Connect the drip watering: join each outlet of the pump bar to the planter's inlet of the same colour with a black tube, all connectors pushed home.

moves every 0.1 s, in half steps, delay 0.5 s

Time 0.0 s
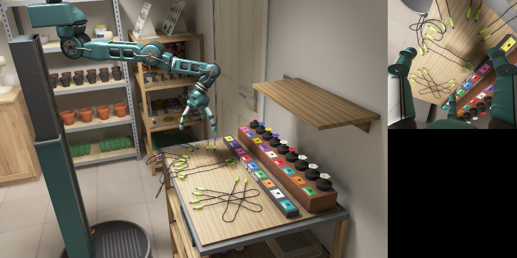C526 R498648571500600500595500530148t500416653i573542653m427542653e453569585

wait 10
Rt500506500i495497500m505497500
Rt500512500i490494500m510494500
Rt500511500i490494500m510494500
Rt500509500i491495500m509495500
Rt500506500i491495500m509495500
Rt500505500i491495500m509495500
Rt500505500i491495500m509495500
Rt500507500i491495500m509495500
Rt500508500i491495500m509495500
Rt500508500i490494500m510494500
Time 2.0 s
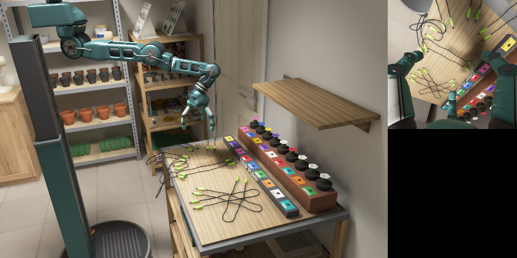C526 R498648571500600500595500530124t500430653i561535653m439535653e453569585

Rt500508500i490494500m510494500
Rt500508499i490494495m510494495
Rt500508500i490494490m510494490
Rt500508500i490494486m510494486
Rt500511495i490494488m510494488
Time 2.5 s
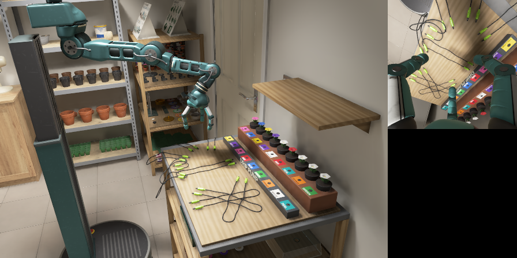C526 R498648571500600500595500530096t500440653i547527653m453527653e453569585

Rt500512491i490494493m510494493
Rt500511488i491495497m509495497
Rt500512488i495497499m505497499
Rt500510492i495497499m505497499
Rt500508496i497498500m503498500
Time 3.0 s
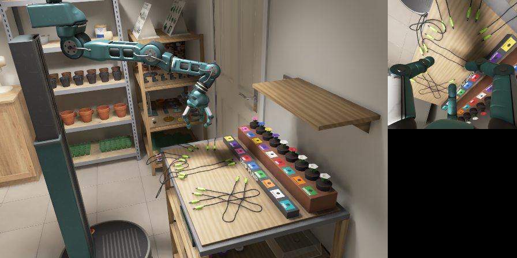C526 R498648571500600500595500530062t500452653i530518641m470518641e453569585

Rt500506499
Rt500505500
Rt500504500
Rt500503499i498499499m502499499
Rt500505497i494496496m506496496
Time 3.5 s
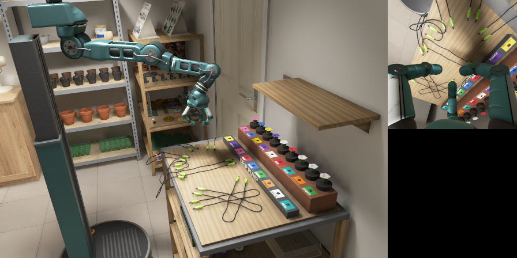C526 R498648571500600500595500530034t500471637i520512636m480512636e453569585

Rt500501500i501500500m499500500
Rt500500501i502501501m498501501
hold
hold
hold
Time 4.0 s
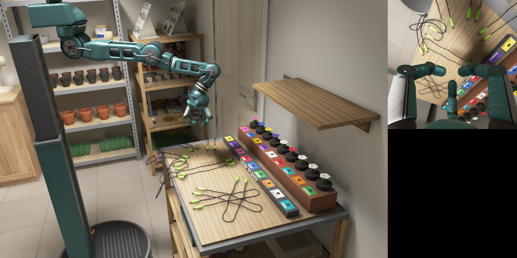C526 R498648571500600500595500530026t500478636i518510636m482510636e453569585

R502506498500504498500
R507514497503510495500
R509522494504514491500
R512528490504520489500
R515534487507526487500
R517540485509532484500e480558476
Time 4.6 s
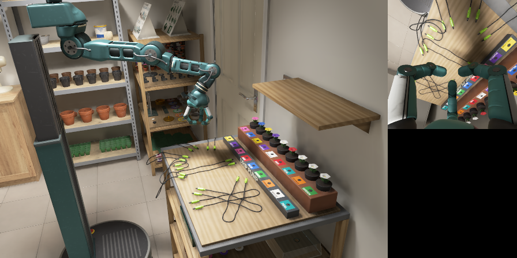C526 R498648571500600500595500530026t500479636i518511636m482511636e453569585

R516544483512538482500e475560472
R514546480512542480500
R513546478515546478500
R507544477517548479500
R500538478520550480500
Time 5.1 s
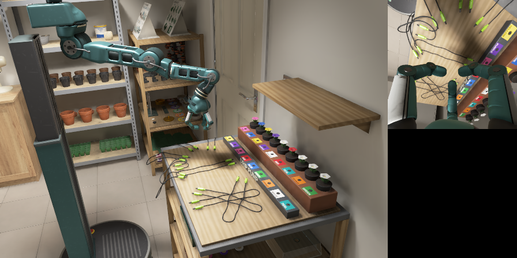C526 R501654569509600503599491514026t500479636i518511636m482511636e451577581

R494534478522552480500
R486530479524552482500
R477522483526552483500
R470514488527550485500
R462508494529546486500
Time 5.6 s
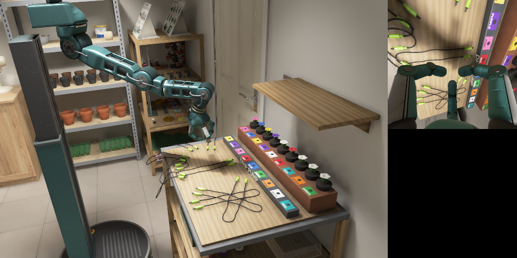C526 R505666564529595507592474472026t500479636i518511636m482511636e442596574

R457500500531544488500
R452494505533540488500
R451486509533536490500
R451482512530530492500
R450480516528526493500
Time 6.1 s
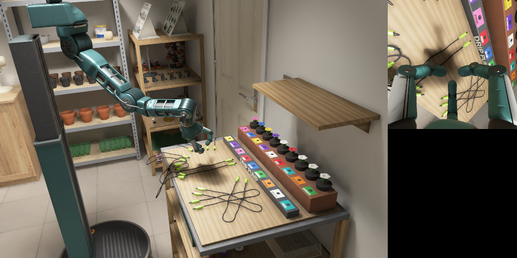C526 R501673559548587509563474427026t500479636i518511636m482511636e425617569

R453478519526522493500
R457476520524518495500
R462478519521514496500
R468482518517510495500
R476486516513508497500
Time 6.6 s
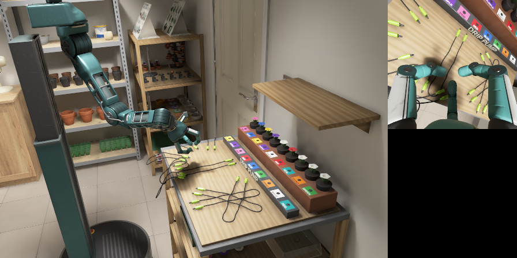C526 R488671560560579514530494405026t500479636i518511636m482511636e405632572

R486490509511506498500
R493494505
hold
hold
hold
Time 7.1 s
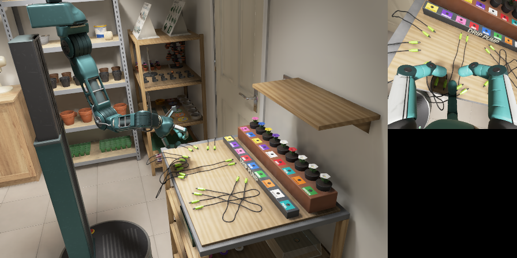C526 R477664566567572520514514402026t500479636i518511636m482511636e391639578

B506500500
B520500500
B535500500
B543500500
B543500500
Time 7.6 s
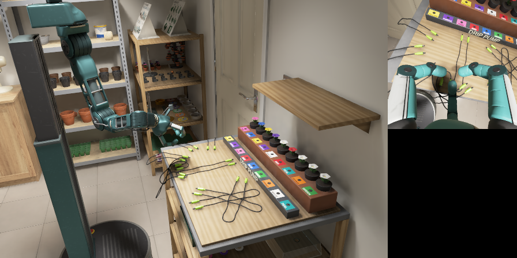C526 R475663567568571521511518402026t500479636i518511636m482511636e389640579

B533500500
B516500500
hold
hold
hold
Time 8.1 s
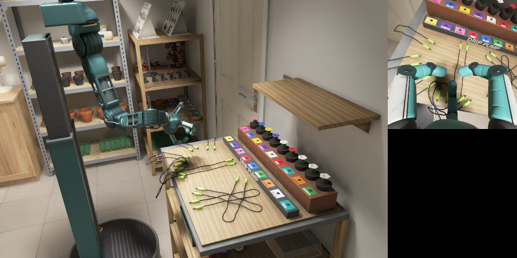C526 R489663572568571521511518402026t500479636i518511636m482511636e401640583

hold
hold
hold
hold
hold
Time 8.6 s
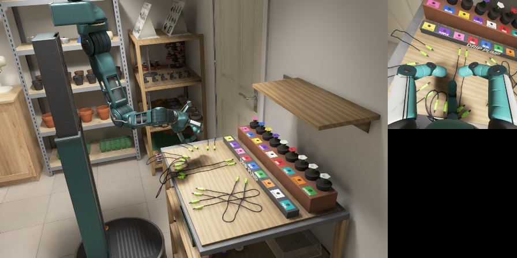C526 R494662573568570521511518402026t500479636i518511636m482511636e410640586

hold
R501504496491496496500
R502508492481492492500
R499512485468486485500
R492514478455482481500
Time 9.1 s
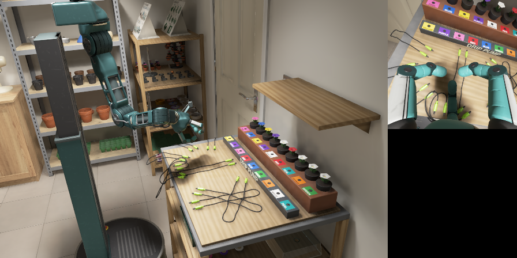C526 R496663574568571521511518402026t500479636i518511636m482511636e409640586

R489514475449476479500
R487516475446472483500
R489516475444470485500
R491516476446466487500
R489514475447464491500
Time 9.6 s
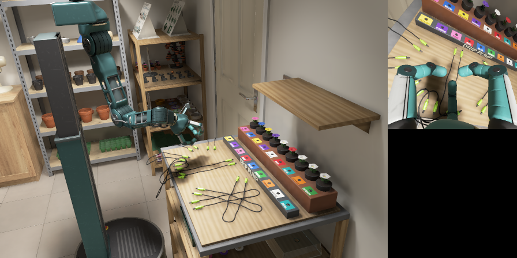C526 R495665571572568514520499402026t500479636i518511636m482511636e408640587

R487514475446464493500
R487514475448462496500
R487514475449458500500
R487514475451458502500
R487514475452456505500
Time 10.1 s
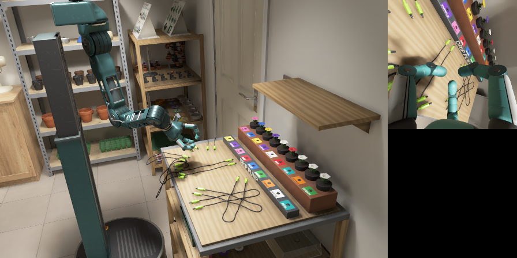C526 R492669563580560503542449425026t500479636i518511636m482511636e405642590

R486514477453454509500
R484514476455454511500
R484516476456454514500
R484516476458452516500
R484516476462450519500
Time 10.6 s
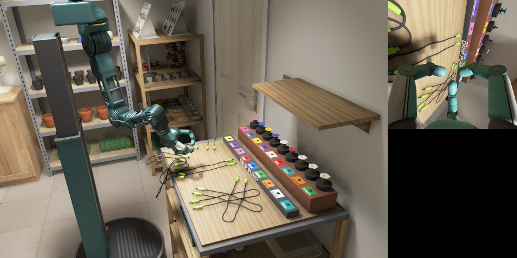C526 R488673556580560506560423476026t500479636i518511636m482511636e404642590

R482518476465450521500
R482520476467450524500
R482522478468450526500
R482522480472452527500
R484522480476456528500
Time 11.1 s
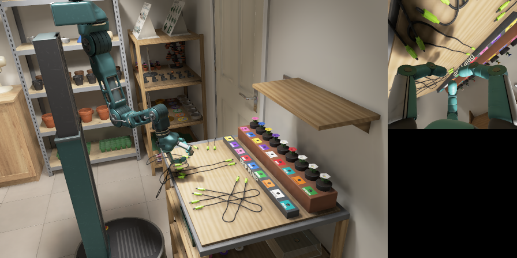C526 R484677550569571512566431530026t500479636i518511636m482511636e406641589

R487516485481468523500
R492510490487478514500
R495504495494488507500
hold
hold
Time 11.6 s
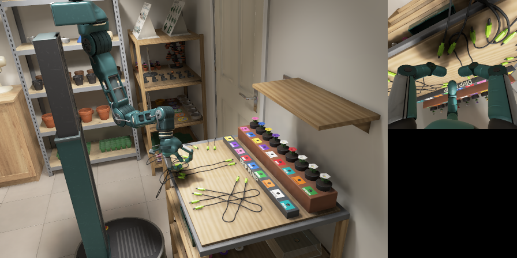C526 R478684543541590515550464579026t500479636i518511636m482511636e411640587

hold
R497510504500504502500
R493522505499506506500
R486536507498508508500
R484544509498512510500
R486544507496510509500
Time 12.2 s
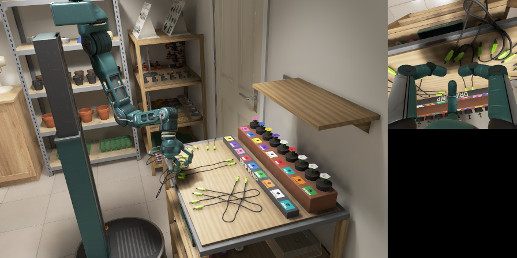C526 R476686541530594513541475588026t500479636i518511636m482511636e413639587

R491536506496506507500
R495528505
R502522502500502502500
R504514501
R504508501
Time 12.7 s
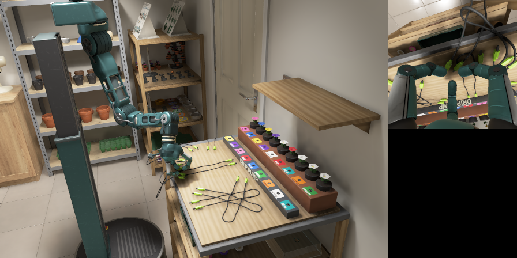C526 R473693543525596510548479585026t500479636i518511636m482511636e412640588

hold
hold
R500500500
hold
hold
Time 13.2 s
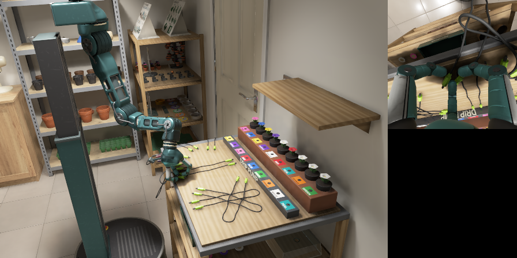C526 R472700544522597508551482584026t500479636i518511636m482511636e413640589

hold
hold
hold
hold
hold
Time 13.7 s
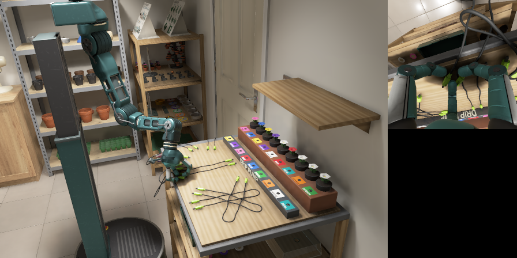C526 R472701544522597508551482584026t500479636i518511636m482511636e413640589

hold
Rt500502500i499499500m501499500
Rt500505500i496498500m504498500
hold
Rt500504500i496497500m504498500
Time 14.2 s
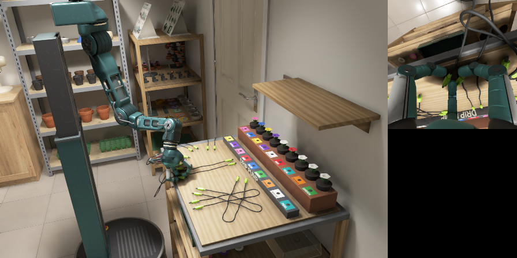C526 R472701544522597508551482584026t500479636i518511636m482511636e413640589

Rt500504500i495497500m504498500
Rm504498500
Rt500504500i495497500m504497500
Rt500499500i495497500m505497500
Ri495497499m505497499
Ri495497500m501500499
Ri495497500
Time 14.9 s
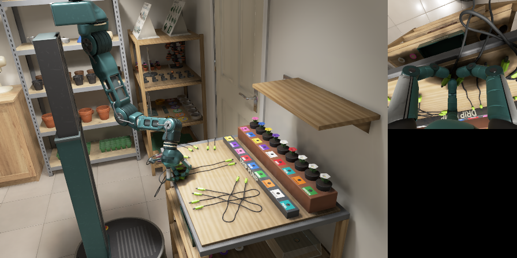C526 R472701544522597508551482584017t500484636i515509637m485508636e413640589

Ri495497500
Ri495497499
Ri497498499m501500500
Rt500503498i497498496m504497497
Rt500505498i496498496m506497497
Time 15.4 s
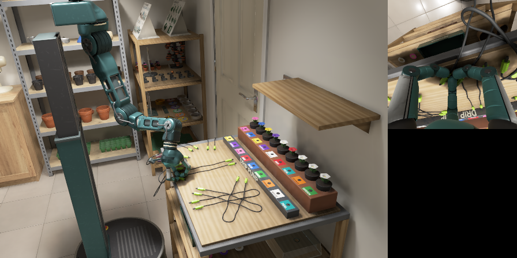C526 R472701544522597508551482584008t500484637i508505637m490506637e413640589

Rt500504498
hold
Rt500505497i495497496m506497496
Ri494497495m506496496
hold
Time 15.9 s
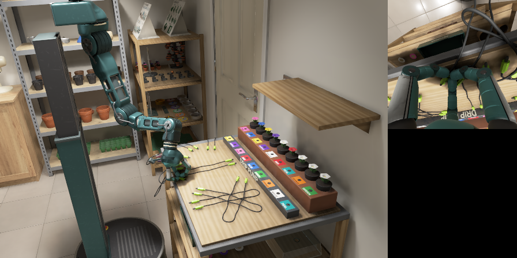C526 R472701544522597508551482584005t500484636i504502637m489506637e413640589

hold
hold
R500498500i494496495
R500492500t500506497
R500484500i493496495m507496496
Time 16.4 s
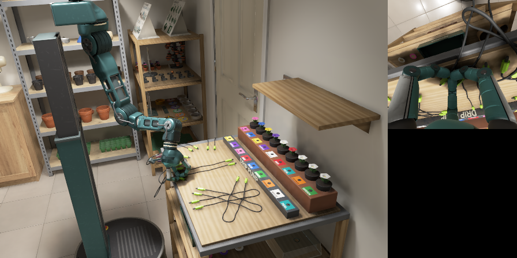C526 R472701544522597508551482584003t500486637i504502636m490506636e413640589

R500476500m507496495
R500468500t500506496m508496495
R500464500i492496494
R500470500
R500478500m508495494
Rt500507495
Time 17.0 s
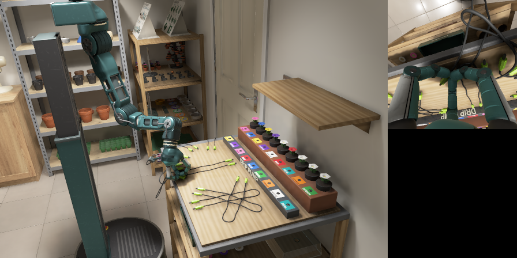C526 R473699544522597508551482584003t500486637i503502636m490505636e413640589

Ri492495493m509495494
R500500500
hold
Ri491495493
hold
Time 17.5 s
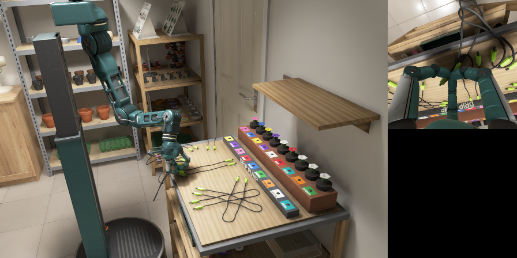C526 R472691544522597508551482584003t500486637i503502637m491505636e413640589

Rt500508495m510494493
Ri491495492
R504496501501502496500
R518490500504504489500
R535480499511510478500
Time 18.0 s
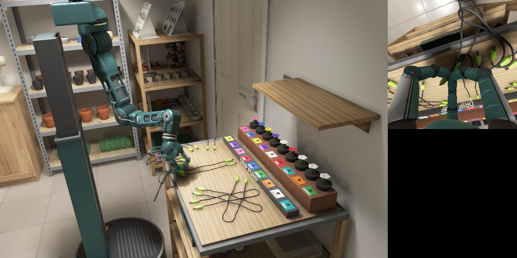C526 R472691544522597508551482584003t500486637i503502637m491505637e413640589

R557466499520516463500
R573460501526520454500
R578462499530524451500
R577472501536528452500
R571484502540530455500
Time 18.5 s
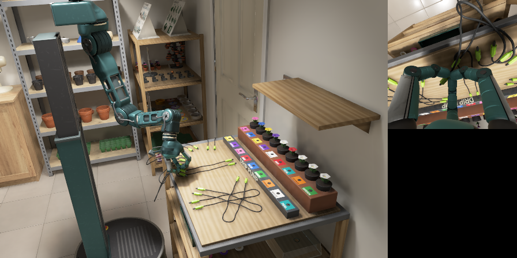C526 R474690544526596509551479583003t500486637i503502637m491505637e413639588

R564494505541530457500
R556500505544532462500
R550506504546534466500
R544512505543532468500
R534512503538530473500
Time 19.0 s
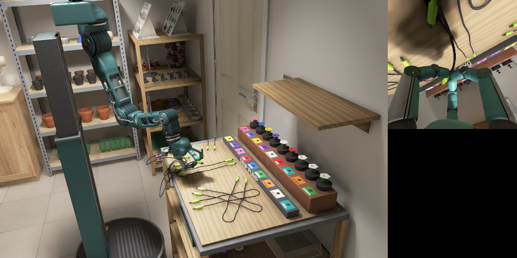C526 R496680544568570522549435558003t500486637i503502637m491505637e415638583

R522510500528524481500
R512508500517514487500
R504504501507506493500
hold
hold
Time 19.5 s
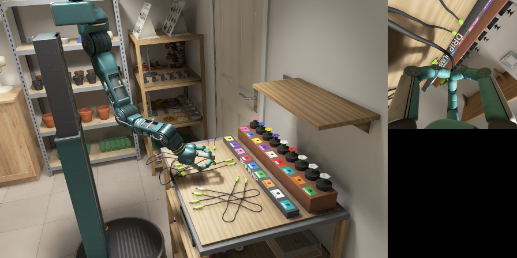C526 R511680545592534519533406512003t500486637i503502637m491505637e415637580

hold
hold
hold
Re500512502
R500498502e498522502
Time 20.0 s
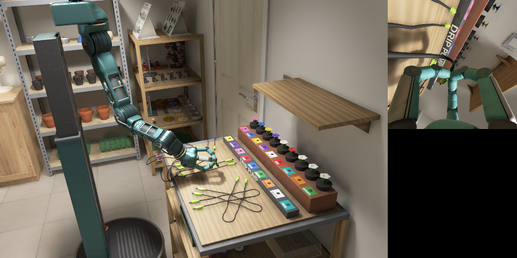C526 R514681545596525513525403498002t500486637i503502637m491505637e415637580

Re497526504
Re500528502
Re500534500
Re500538500
Re500540500
Re502540498
Re503540496
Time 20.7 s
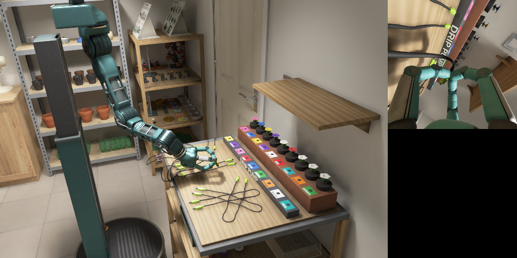C526 R514681545596525513526403498002t500486637i503502637m491505637e414641581

Re505538497
Re505536495
Re505536495
Re505536495
R500500500e507534493
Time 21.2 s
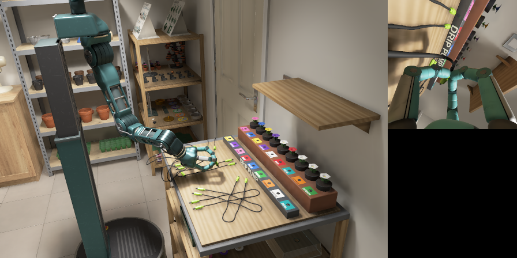C526 R514681545596525513526403499002t500486637i503502637m491505637e414651581

Re507530493
Re505524495
Re505516497
R502502500
Re502506498
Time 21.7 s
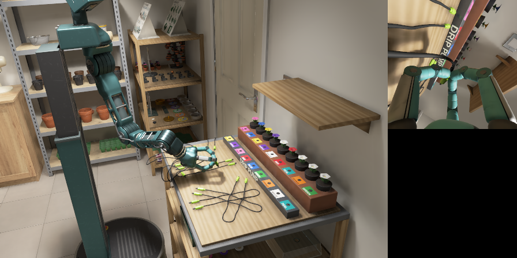C526 R514680545596525513526403499002t500486637i503502637m491505637e415661581

hold
R500500500
hold
hold
R508494500508504500500
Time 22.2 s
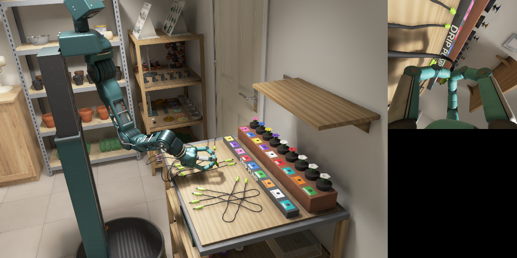C526 R514681545596525513526403499002t500486637i503502637m491505637e416667580

R518488502517510497500
R532480502530516494500
R544474503541520490500
R551472502549524488500
R553474502553526488500
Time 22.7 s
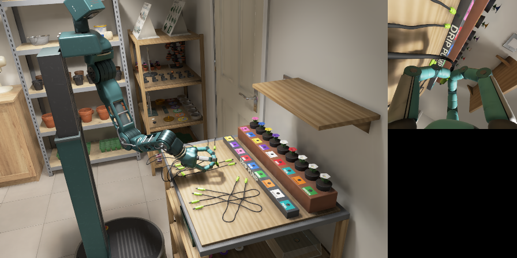C526 R514680545596525513526403498002t500486637i503502637m491505637e416667579

R552478504555524489500
R552484504555524491500
R552490504555524491500
R552492504555522491500
R552496504555524491500
